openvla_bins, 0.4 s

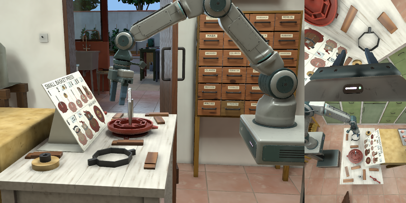R -134 -5 1246, -15 98 16, 58 22 -78, 60. Base. Camera 456, 0 -98 -21

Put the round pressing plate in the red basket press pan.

66 168 93 103 149 173 139 128 128 128
